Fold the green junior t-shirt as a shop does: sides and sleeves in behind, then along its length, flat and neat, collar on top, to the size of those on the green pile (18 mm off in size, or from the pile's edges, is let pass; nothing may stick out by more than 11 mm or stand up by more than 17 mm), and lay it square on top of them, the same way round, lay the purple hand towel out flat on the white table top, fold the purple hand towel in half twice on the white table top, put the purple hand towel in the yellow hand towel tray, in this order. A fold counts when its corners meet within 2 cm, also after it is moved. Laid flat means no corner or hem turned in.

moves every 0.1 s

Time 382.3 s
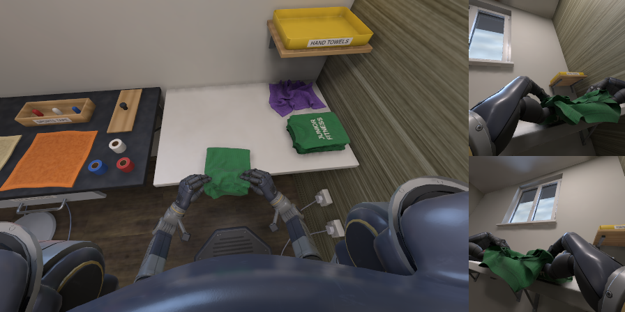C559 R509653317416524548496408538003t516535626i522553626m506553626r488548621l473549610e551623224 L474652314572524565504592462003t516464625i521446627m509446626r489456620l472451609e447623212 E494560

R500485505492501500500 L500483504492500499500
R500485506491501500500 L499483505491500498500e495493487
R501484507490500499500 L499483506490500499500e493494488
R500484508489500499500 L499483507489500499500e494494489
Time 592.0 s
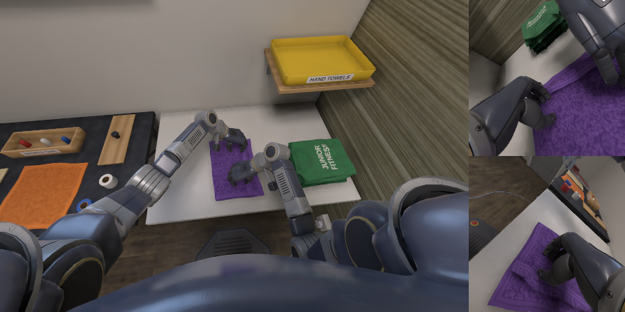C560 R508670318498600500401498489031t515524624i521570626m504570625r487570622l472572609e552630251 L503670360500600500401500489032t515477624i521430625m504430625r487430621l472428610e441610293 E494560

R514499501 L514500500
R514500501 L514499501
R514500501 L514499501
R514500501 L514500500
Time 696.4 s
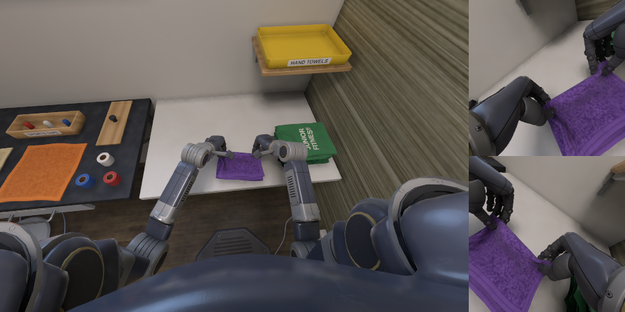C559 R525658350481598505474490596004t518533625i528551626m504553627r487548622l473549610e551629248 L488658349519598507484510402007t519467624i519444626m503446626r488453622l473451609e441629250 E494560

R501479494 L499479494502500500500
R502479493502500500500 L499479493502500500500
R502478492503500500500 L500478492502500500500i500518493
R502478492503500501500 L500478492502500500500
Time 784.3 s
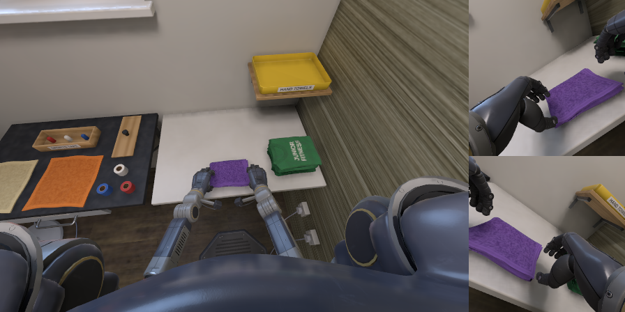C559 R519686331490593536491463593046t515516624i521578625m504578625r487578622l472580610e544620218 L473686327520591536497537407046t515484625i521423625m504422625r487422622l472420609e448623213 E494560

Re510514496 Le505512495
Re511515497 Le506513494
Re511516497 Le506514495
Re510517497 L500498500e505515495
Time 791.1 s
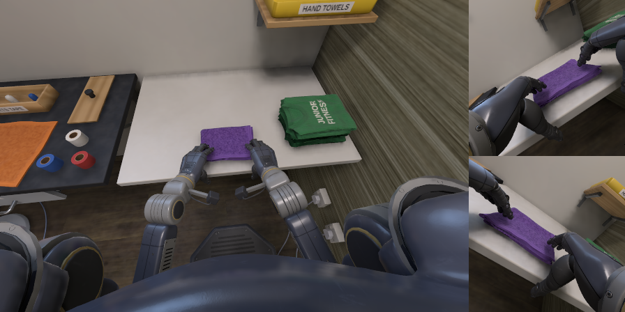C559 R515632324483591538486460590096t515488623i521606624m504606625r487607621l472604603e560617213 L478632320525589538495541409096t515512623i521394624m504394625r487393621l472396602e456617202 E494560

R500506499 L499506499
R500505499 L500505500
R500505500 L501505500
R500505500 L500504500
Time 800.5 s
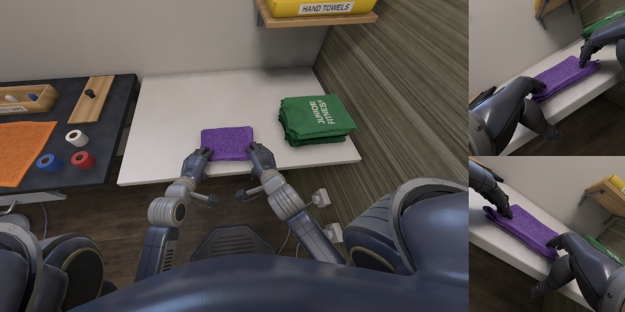C559 R515636324483590539486458590096t515488623i521597626m504607626r487607621l472604603e572617218 L478636319524588540495542409096t515512623i521394624m504394625r487393622l472396602e455616200 E494560

R500502495503500500500m500500499 L501502494503500499500
R501503494503500501500 L501502493503500499500
R501503493504500501500 L501503493504500500500m499501501
R501504491504500500500e502489485 L501503492505499500500
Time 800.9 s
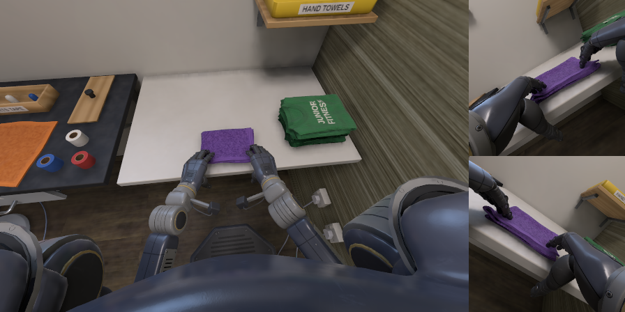C559 R515637322482588545487453587096t515488623i520596627m504607625r487607621l472604603e573614213 L478637317525586545496547412096t515512623i521394624m504393625r487393622l472396602e454612195 E494560

R501504491505501500500i500496501e499488483 L502503491505499500500
R501504490505501501500m500500501e492486479 L501503491505500500500
R502504490506500501500 L501504491506500499500
R500505489506500501500i500496500 L501504490506499499500
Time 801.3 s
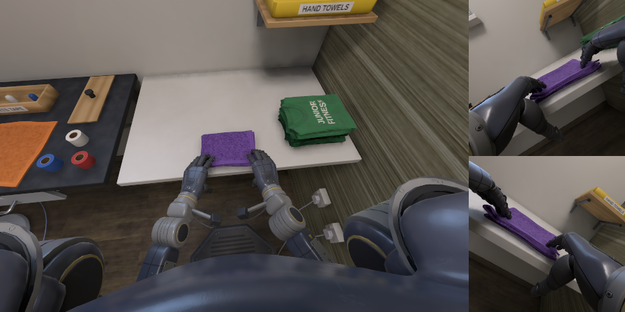C559 R516638318482583553488445582096t515488623i521597627m504607625r487607621l472604603e570607204 L479638313525581553497555417096t515512623i521394624m503393626r487393622l472396602e450607190 E494560

R499511486i500497500m500499500e506488490 L501504490506499500500m500502500
R500509487504500501500e549497518 L501504490506499500500
R501504491507500501500e551499524 L503504491506500500500
R501503492507500501500i500492502 L503504491506500500500m501501500
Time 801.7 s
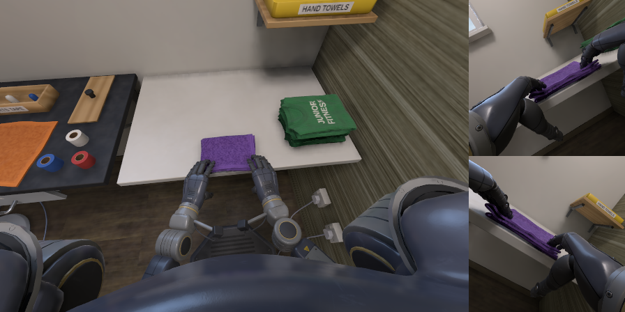C559 R516640314481578560489437577096t515488623i521599625m504608625r487607621l472604603e581604206 L479639309525576561497563422096t515512623i521394624m504394626r487393622l472396602e446603185 E494560

R500504491506500501500m500497500 L501504491506499500500
R499504490506500501500i500493502 L500504491506499500500
R500504491505500501500 L501503492505500499500
R500505492504500501500i500493501m500498501 L502503493505500499500
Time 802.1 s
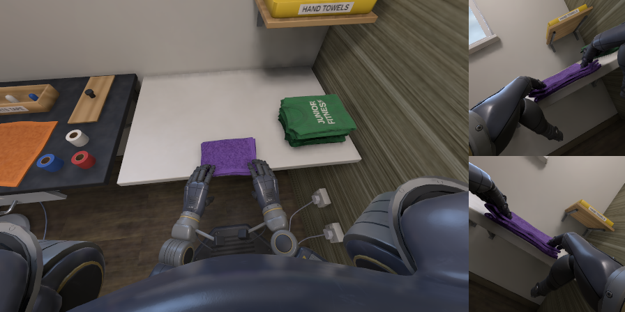C559 R516640311480571567490430571096t515488623i521598626m504606625r487607621l472604603e588603210 L480640306525570567499570428096t515512623i521394624m504393625r487393622l472396602e443600183 E494560

R500505493504500500500 L501503494505499500500m500502500
R500504493504500500500i499494501 L501503494504499500500
R500504494503500501500m499499500 L501502495503500500500
R499503495502499501500m499500500 L501501496502500500500
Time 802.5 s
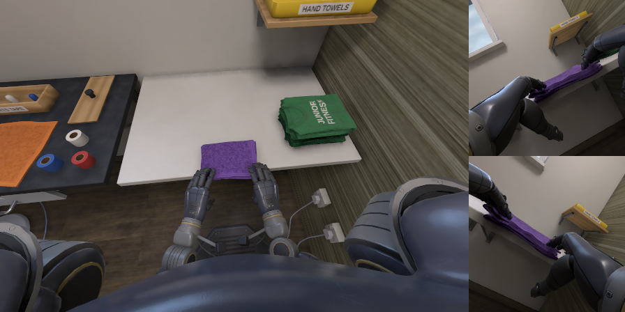C559 R517641308479567571491426567096t515488623i520598626m504606625r487607621l472604603e591603213 L480641304524565572499574433096t515512623i521394624m504394625r487393622l472396602e442599183 E494560

R499502497501499500500i500494501 L500501498501500500500r501500500
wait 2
Rm501500500 Lm499501500
Lr500501500
R500502500 L500501501r499501500
hold
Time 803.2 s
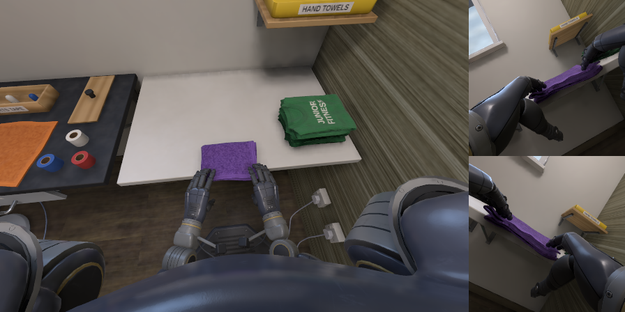C559 R516641308479566572491425566096t515488623i521597626m504606625r487607621l472604603e592602213 L481641303524565572499574433096t515512623i521394624m504394625r488393621l472396602e442599183 E494560

L499501501
hold
Rm500501500 Lm501500500
Lm501500500
L500500501
Lm499500500
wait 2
Rm499500500 Lm500500501
hold
Rm499499500 Lm500501501
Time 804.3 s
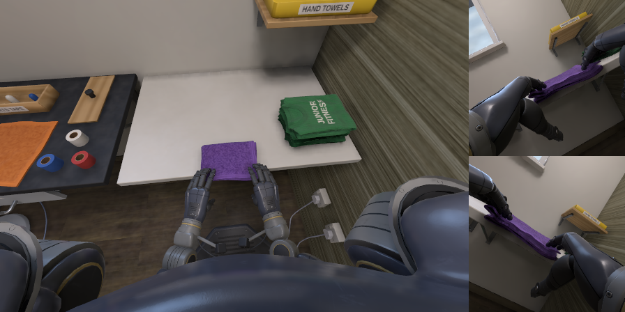C559 R516641308479566572491425566096t515488623i521597626m504606625r487607621l472604603e592602213 L480641304524565572499575433096t515512623i521394624m504393625r487393622l472396602e442599183 E494560

Rm500499500
Lm500501500
hold
Lr500500501
hold
hold
hold
Lm500501500
hold
Lr500501499
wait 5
Rm501500500
hold
Lr500500501
hold
Rm500499501
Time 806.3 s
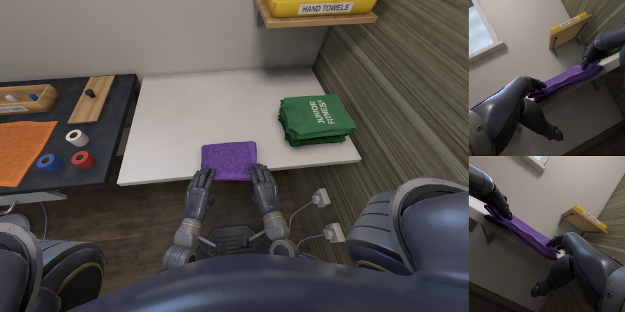C559 R516641308479566572491425566096t515488623i521597626m505607625r487607621l472604603e592602213 L480641304524565572499575433096t515512623i521394624m504393625r487393622l472396602e442599183 E494560

hold
hold
Lm501502500r500501500
hold
Rm499500500
Lm500501500
hold
Rm500500499
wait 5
Lm499501500
hold
Lr500500499
Lm500501501
Rm500499501
hold
Lr500501501
Lm500501500
hold
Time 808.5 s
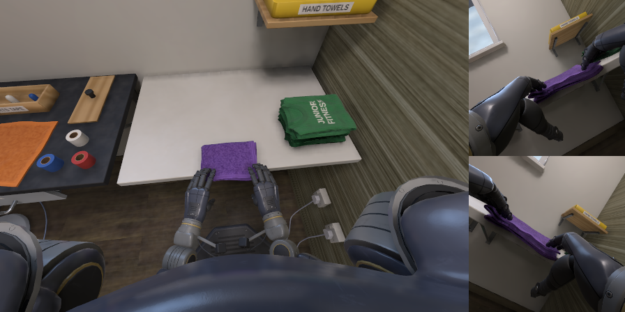C559 R516641308479566572491425566096t515488623i521597626m504606626r487607621l472604603e592602213 L480641304524565572499575433096t515512623i521394624m504394625r488393621l472396602e442599183 E494560

hold
hold
hold
hold
hold
hold
Rm500500499
hold
hold
hold
hold
hold
Rm500499501
hold
Ri499494501
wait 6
Lm501501499
Ri500495501
hold
Lr500500501
Lm500501501
hold
Lm499501501
hold
Lr500501500
Ri500495501
Lr500501499
hold
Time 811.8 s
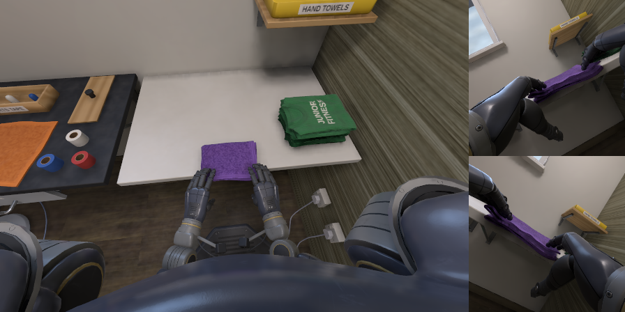C559 R516641308479566572491425566096t515488623i521597626m504606625r487607621l472604603e592602213 L480641304524565572499575433096t515512623i521394624m504394625r488393622l472396602e442599183 E494560

hold
Rm501500500
Ri500495501 Lm500501501
hold
hold
Lr499501501
Rm499500500
hold
Ri500496501 Lr500501500
Lm500500499
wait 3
Ri500497500
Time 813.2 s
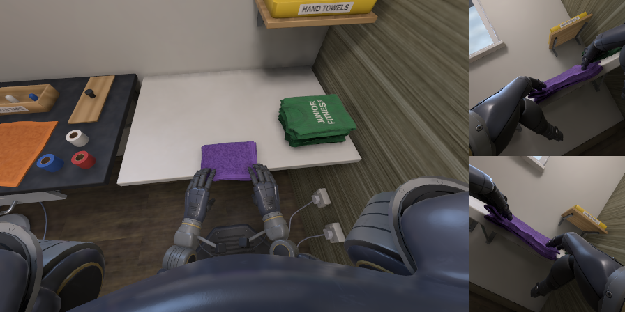C559 R516641308479566572491425566096t515488623i521597626m504607625r487607621l472604603e592602213 L480641304524565572499574433096t515512623i521394624m504393625r487393622l472396602e442599183 E494560

hold
Ri500498500 Lr501500500
Ri500497501m500499500 Lm500501501
hold
Ri500496501
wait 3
Lr499500501
hold
hold
Lr500501500
hold
hold
Lr500501500
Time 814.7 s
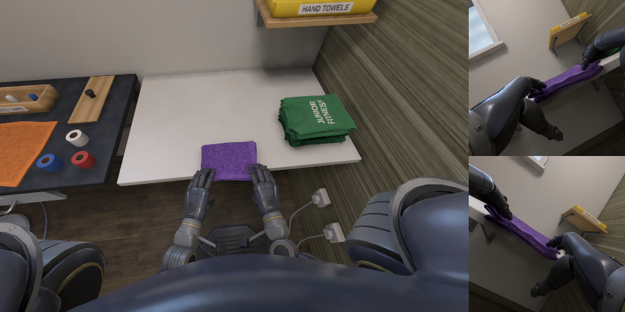C559 R516641308479566572491425566096t515488623i521598626m504606625r487607621l472604603e592602213 L480641304524565572499575433096t515512623i521394624m504394625r487393622l472396602e442599183 E494560

hold
Lm499501499
Lr500501500
hold
hold
Lm500501501
hold
hold
hold
Lm500501500
Rm500499500
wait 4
Lm501501501r501500500
hold
hold
hold
Lr499500500
hold
hold
Ri499497501 Lm499500499
Lr500501500
Rm500499501
Ri500497500
Ri500498500m500499501
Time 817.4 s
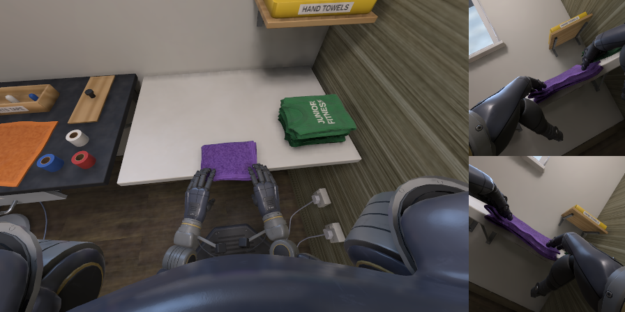C559 R516641308479566572491425566096t515488623i520597626m504606626r487607621l472604603e592602213 L480641304524565572499574433096t515512623i521394624m504393625r488393621l472396602e442599183 E494560

Ri500499500 Lm500501501
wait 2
Lr500501501
Rm500500499
hold
R499501500t500512502i500492501m500493500r500492500l500495503 L500501500t500488502i500511502m500507500r500507500l500504502
R500501498t500518502i501489500m500488500r500487500l500491505 L500501498t500483502i500516502m500512500r500512500l500508504
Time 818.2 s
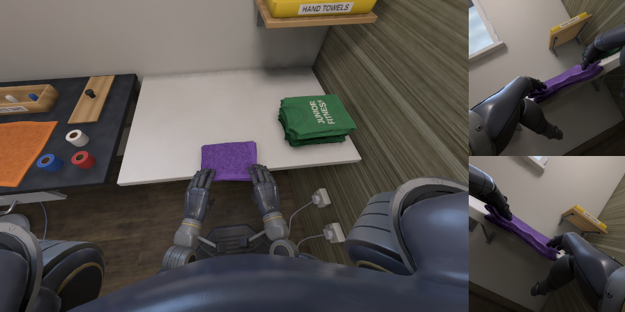C559 R516641307479566572491425566091t515494624i520597626m504604625r487603621l472601604e592602213 L480641304524565572499575433093t515506624i521399625m504396625r488396622l472398604e442599183 E494560

R500501496t500516501i501490499m500487500r500487500l500491505 L500500496t500484501i500515501m500512500
R500502495t500511500i500492499m500488500r500487500l500491504 L500501495t500489500i500511500m500512500r500512500l500505503
R500502496500500500500t500504500i500491500m500487501r500488500l501490503 L501502496500500500500t500496500i500511500m500512500r500512500l500507503
R499500499502500500500t500505500i500494500m500487500r500494500l500495501 L501501498502500500500t500495500i500504500m500512500r500512500l500509503
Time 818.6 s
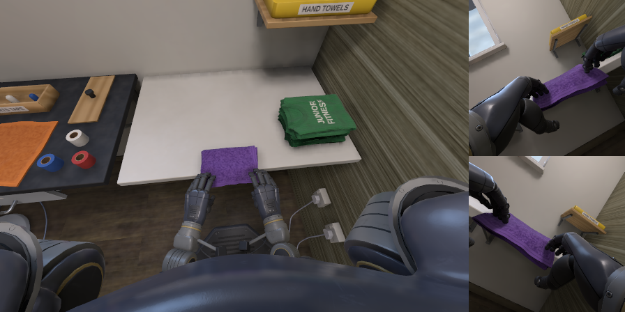C559 R517641306479565573491424565065t515507625i521585625m504590625r487586621l473588609e593601214 L481641302524564573499576435065t515493625i521414626m504410625r488409621l472408608e442598182 E494560

R499497502504500501500i500499500m500501500r500497500l500497500 L500499501504500499500i500504500m500505500r500505500
R499495503505500501500t500510500i500498500m500502500r500498500l500499500e499503502 L499496502506499499500i500502500m500505500r499505500l500504500
R500494503506501501500t500499500i500499500m500499500r500496500l500497500 L499494503507499499500t500498500i500503500m499500500r499507500l500504499
R500495503508501501500t500504500i500495500m500494500r500494500l500494500 L499495503507499499500t500501500i500501500m500501500r500502500l499500499e494506505
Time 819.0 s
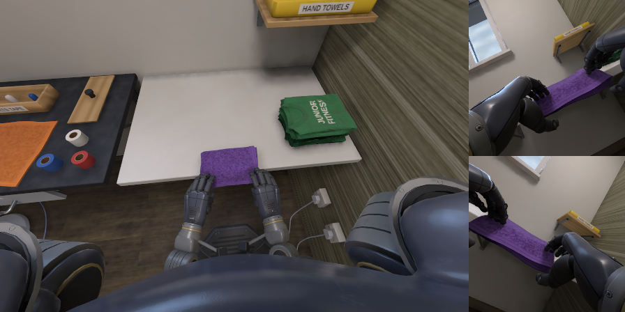C559 R517638306479558579493419558057t515513625i521583625m504587625r487583621l473585609e593602214 L481638302524556579500582442058t515489625i521417626m504416625r487418621l473418611e441599183 E494560

R500497503509500501500t500497500i499500500r500500501l500499500 L498497503508499500500t500496500i500502500m500501500r500505500l499502498e494508507
R500498503509500501500i500501500m500497500r500502500l500502500 L498498503510499500500t500500499i499500500r500499500l500497499
R500498503510500501500 L498498503510499500500r500499500l500497500
R500498503511501502500 L498498503510500500500t500502500i500499500
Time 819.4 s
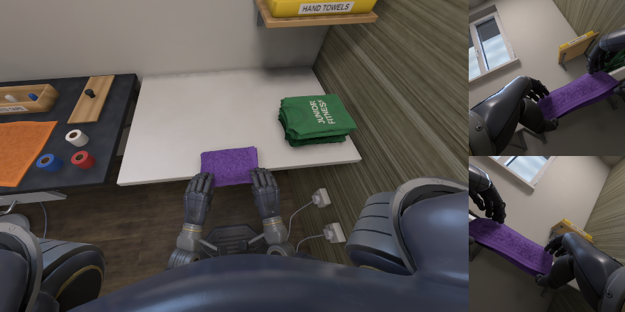C559 R517637308478545586494411545057t515511625i521583625m504583625r487583621l472585609e593606218 L480637304522544587501589455056t515489624i520418626m504417625r487417621l472415609e439603186 E494560

R500499503511501502500 L498499503511500500500l500499500
R500499503510501501500 L498499504511499500500
R500499504510500501500 L498499504511499500500
R500500504511500501500 L499500503511499500500
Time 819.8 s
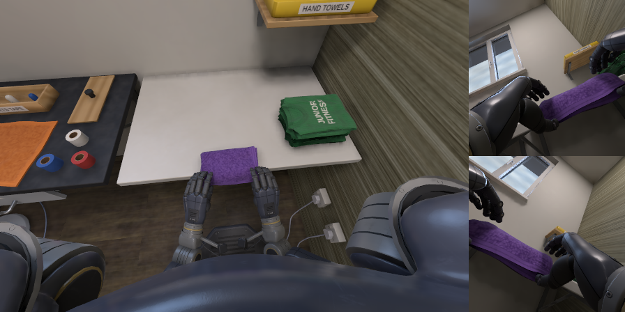C559 R517636310478530593497405530057t515511625i521583625m504583625r487584621l472585609e591610223 L479636306522528593502596471058t515490624i521417626m504417625r488417621l472415609e439608191 E494560

R500500503511501501500 L499500503510499500500
R500499503510501501500 L498499503510499500500
R500499503509500501500 L498499503510499501500
R500500503509500501500 L499501502509500501500
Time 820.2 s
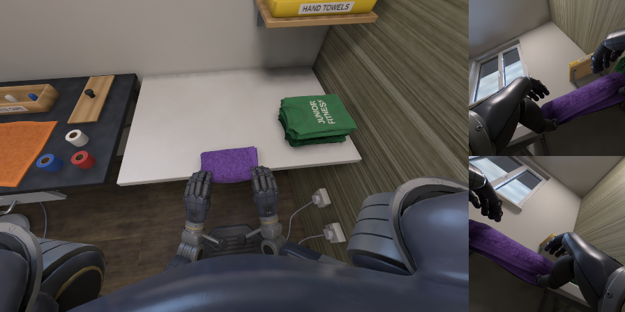C559 R517635311478515596498401515057t515511625i521583625m504583625r487584621l472585609e588614227 L478635307520514597501599486058t515490624i521417626m504417625r488417621l472415609e440613196 E494560

R501501502509501501500 L499501502509500501500
R500501502508501501500e494508513 L498501502508499500500
R500501502507500501500 L498501502507499500500
R500502502506500501500e497506512 L499501502506500501500
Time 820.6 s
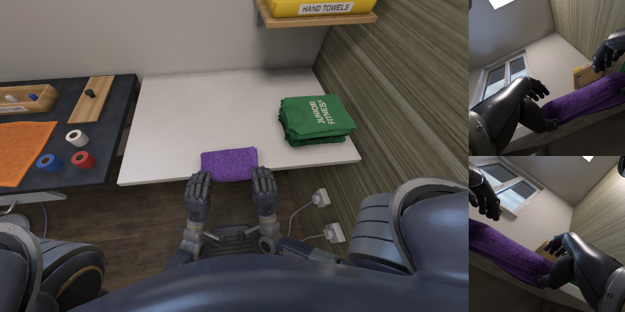C559 R517635312478503598500400503057t515511625i521583625m504583625r487584621l472585609e585617232 L478635308520502598500600497058t516490624i521417626m504417625r488417621l472415609e441617201 E494560

R500501501504501501500 L499501502504500501500
R500500501502501500500 Lt498499500
hold
Lt497499500
Rt499500499
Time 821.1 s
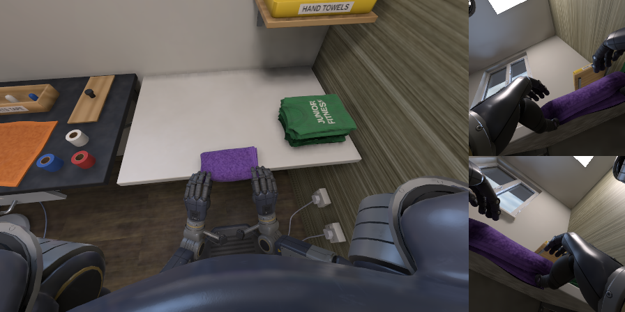C559 R517635312479500598500400500057t516511625i521583625m504583625r487584621l472585609e585618234 L478635308520500598500600500057t516489624i521417626m504417625r488417621l472415609e441618203 E494560

R500500502499500500500 L499500502
R500500502496499500500 L499499503497500500500t496499500
R500499503493499499500 L499499504493500499500
R499499503492500498500 L499498505491500499500
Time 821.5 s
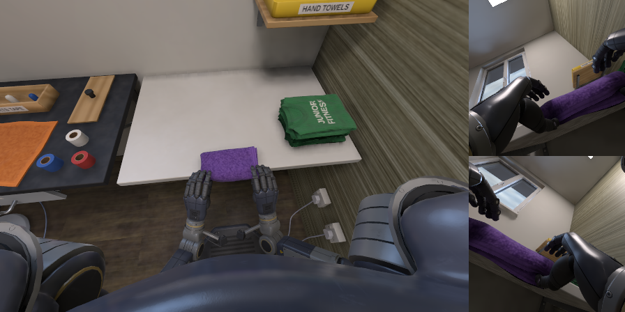C559 R517635313478508597499400508057t516511624i521583625m504583625r487584621l472585609e587617233 L478635308520507598501600493057t516489625i521417626m504417625r488417621l472415609e440617201 E494560

R499498504490500499500t498500501 L499498505490500499500
R499498504489500499500 L498498505489500499500
R499499505488499498500 L498498506488501500500t496500499
R499499505487499498500 L499499506487501500500
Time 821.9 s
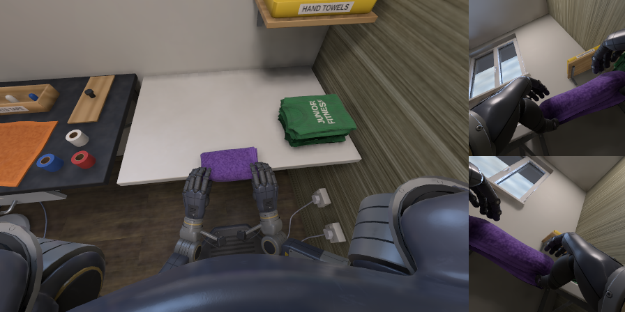C559 R517635315478525594497403525058t515510625i521583625m504583625r487584621l472585609e590614230 L478635310521524595501597476057t515489624i521417626m504417625r488417621l472415609e440613196 E494560

R499499505486500498500 L499499506486501499500
R499499505486500498500 L499499506485501499500t496500500
R499499505486499498500 L499499505485501500500
R499500504486499498500 L500499505486501501500
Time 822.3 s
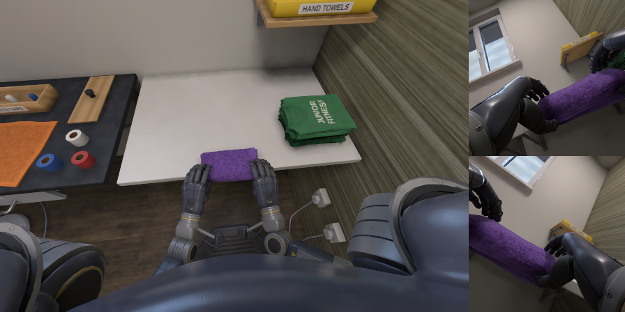C559 R516636316478546586494411546058t515510625i521583625m504583625r487584621l472585609e593610225 L478636312523544587502589454059t514491624i521417626m504417625r488417621l472415609e439608191 E494560

R499500504487499499500 L500499504487501501500t498498500
R498500504488499499500t500501500 L500500503487501500500
R498500504488500498500 L501500503488501500500t499498501
R498500503489500498500 L501500503489501501500t500498501
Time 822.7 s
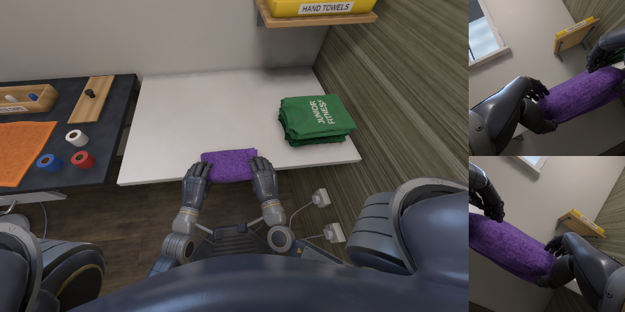C559 R516636317479562576492422562057t514510625i521583625m504583625r487584621l472585609e592607220 L478636313524560576500579438058t513490624i521417626m504417625r488417621l472415609e441606188 E494560

R499501502491499498500 L500500502490501501500
R499501502492499499500 L500500502492500501500t501500500r500501500l500501500
R499501502494500499500t501501499 L500500502494500500500t502495500i500503500m500501500r500505500l500505500
R499500501497500500500 Lt502488499i500506500m500503500l500505500
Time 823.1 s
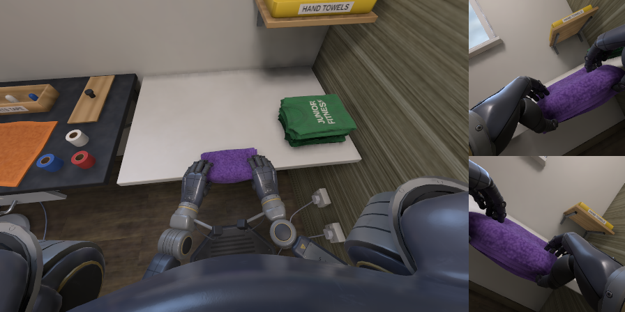C559 R516637318480570569490429570057t515511624i521583625m504583625r487584621l472585609e589607216 L478636313524568569499571430056t514489625i521418626m504417625r488419622l472418609e444605187 E494560

L500501501499500500500t502483498i500509499m500505500
Rm500499500 Lt501488498m500505500r500505500l500504500
Lt501493499m500505500r500507500l500505500
Rt500500501 Lt500496500m500505500r500507500l500506500
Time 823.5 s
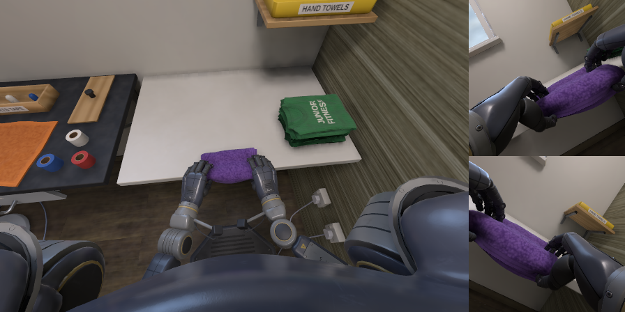C559 R515637318479570568490429570057t515511624i521583625m504584625r487584621l472585609e589607216 L478636313524569569499571430044t515481624i521423625m504421625r488423622l472424609e444605187 E494560

Ri499499500 Lt500498500i500503500r500506500
Lt500498500r500505500
Rt500497500i499502500m500501500r500502500l500503500 Lt500498500i500502500l500501500
Rt500487500i500511500m500511500r500511500l501506499 Lt500503501i500496501m500497501r500498501l500495500
Rt501476498i500522499m499522500r500517500l500512496 Lt499516501i500484502m500484501r500483502l499482499
Rt501479497i501525496m499528498r500519500l500513495 L500502500t499526499i500474500m500474500r500472500l499473495
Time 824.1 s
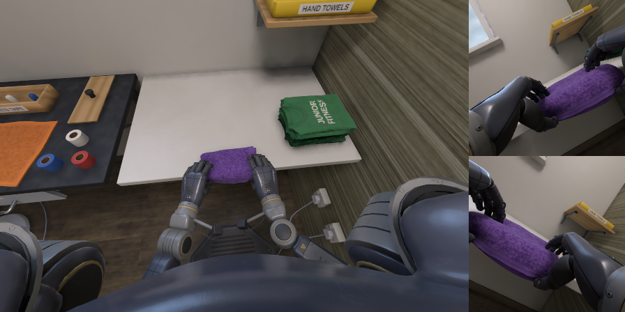C559 R515637318479570568490429570081t515499625i521595626m504594626r487594622l473592608e589607216 L478636313524568569499571430055t516488625i521418627m504417626r487421623l472419610e444605187 E494560

Rt500488498i501512498m500516499l499511495 Lt500525497i500475497m500475499r500477499l500479494
Rt500497500i500501500m501503500r500507500l499507496 Lm500484499r500481497l501488494
Rm501496501 Lm500494499r500492498l501494497
Lt500501500i500497499m500499500r500496499
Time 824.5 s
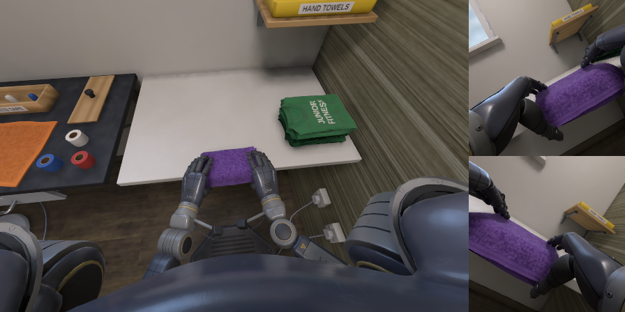C559 R515637318479570568490429570096t515487623i521606624m504608625r487607622l472602604e589607216 L478637313524569569499571429096t515512623i521398625m504393625r487393622l472397603e444605187 E494560

Lm500501500
hold
hold
L500500500
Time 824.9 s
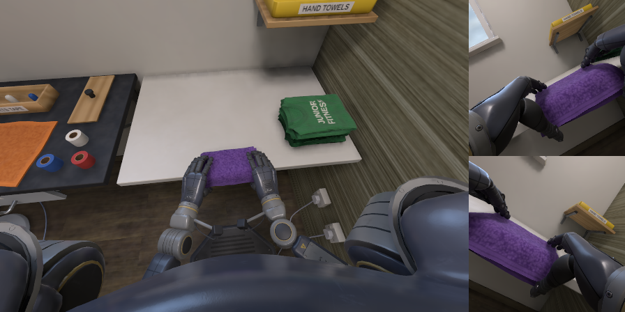C559 R515637318479570568490429570096t516488623i521606624m504607625r487607622l472601604e589607216 L478637313524569569499571430096t515512623i521396625m504393625r487393621l472396602e444605187 E494560

hold
hold
hold
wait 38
R500501499 L500500499
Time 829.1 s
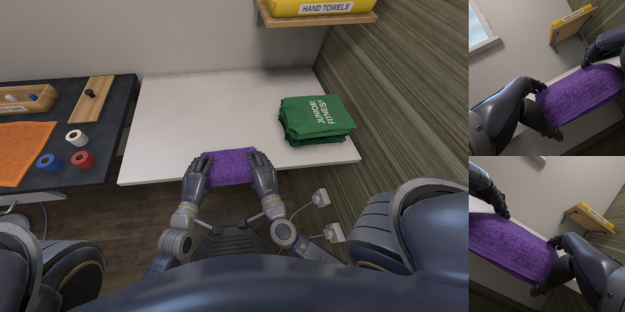C559 R515637318479570568490429570096t516488623i521606624m504607625r487607622l472601604e589607216 L478637313524569569499571430096t515512623i521396625m504393625r487393621l472396602e444605187 E494560

R500502498 L500501498
R500502498 L500502498
R500502499 L499502499
R500502500 L499502500
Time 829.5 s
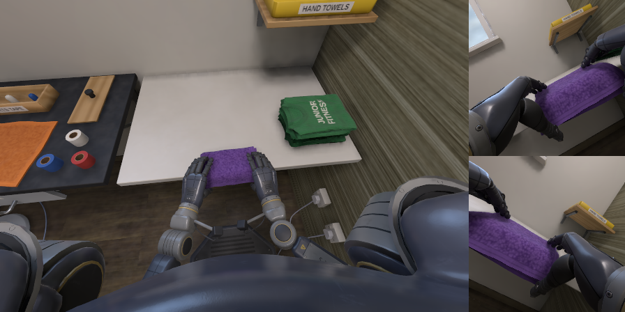C559 R516638317479570568490429570096t516488623i521606624m504607625r487607622l472601604e590607216 L478637312524569569499571430096t515512623i521396625m504393625r487393621l472396602e444605187 E494560

R499502500 L500502501
R499503500 L500502501
R500503501 L499502501
R500502502 L499502501
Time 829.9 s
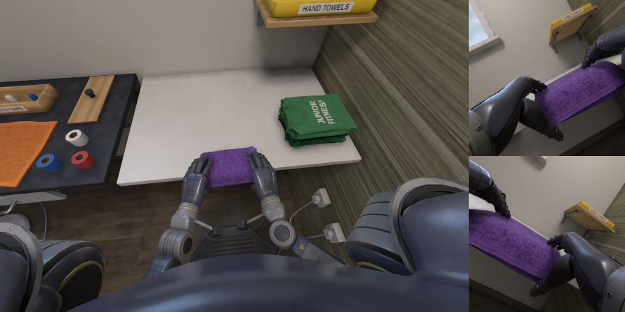C559 R516639317479570568491429570096t516488623i521606624m504607625r487607622l472601604e590607217 L478638313524569569499571430096t515512623i521396625m504393625r487393621l472396602e444605187 E494560

R500502501 L499503502
R500502501 L499503502
R500502502 L499502502
R500502502 L499502502
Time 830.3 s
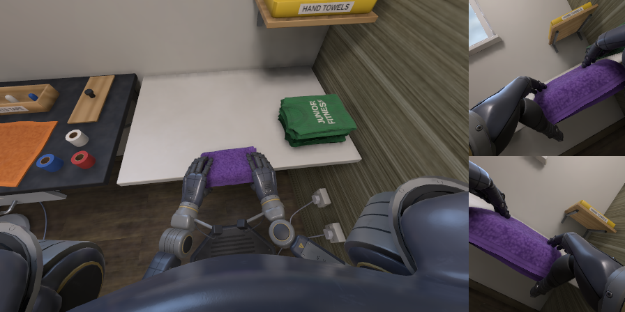C559 R516640318479570568490429570096t516488623i521606624m504607625r487607622l472601604e589608217 L478639314524569569499571430096t515512623i521396625m504393625r487393621l472396602e443606188 E494560

R500502502 L499502502
R499502502 L499502502
R499502502 L500502502
R500502502m499499500 L500502502
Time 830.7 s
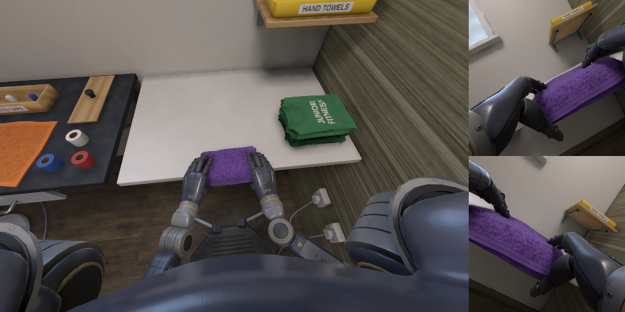C559 R515641319479570568490429570096t516488623i521606624m504607625r487607622l472601604e589608218 L478640315524568569499571430096t515512623i521396625m504393625r487393621l472396602e443607189 E494560

R500501503 L499503502
R500500503 L499502502r500501500
R500500503 L500501502
R499500503m500499500 L500501502i500498499
